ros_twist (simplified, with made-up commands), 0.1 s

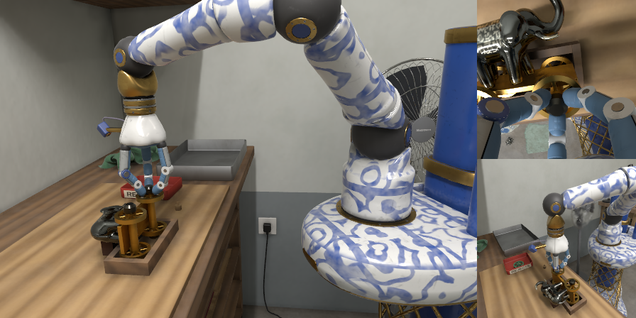R 521 -94 128, 1 1 -100, -89 -46 -1, 14, tips 0 -14 147, 14 8 146, -13 9 147. Base. Camera 512 614 378, -24 -93 -28, -97 26 -3

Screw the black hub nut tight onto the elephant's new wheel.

twist: {linear: {x: 0.000, y: 0.000, z: 0.000}, angular: {x: 0.00, y: 0.00, z: -0.72}}
gripper: {position: 0.000}
thumb: {thumb_x: 0.000, thumb_y: 0.000, thumb_z: 0.000}
index: {index_x: 0.000, index_y: 0.000, index_z: 0.000}
middle: {middle_x: 0.008, middle_y: -0.003, middle_z: -0.009}
cmd_vel: {linear: {x: 0.000, y: 0.000}, angular: {z: 0.00}}
